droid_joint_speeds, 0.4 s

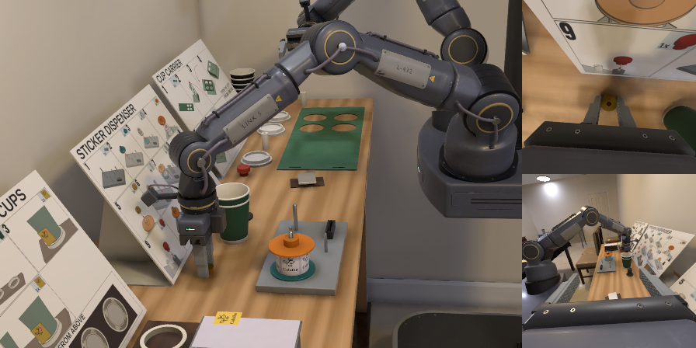R joints 10 28 -7 100 60 86 51, 450 -115 1074, -2 99 -15, 100 2 -3, 110. L joints 12 60 -36 52 15 63 145, 578 478 816, 0 0 -100, 0 -100 0, 28. Torso joints 492. Base. Camera 237 1505 1444, 19 -90 -39, -98 -18 -7

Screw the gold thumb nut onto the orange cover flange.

[0.00, 0.00, 0.00, 0.00, 0.00, 0.00, 0.00, 0.00, -0.11, -0.23, -0.06, 0.20, -0.04, 0.05, 0.01, 0.82, 0.000, 0.000, 0.000, 0.000]
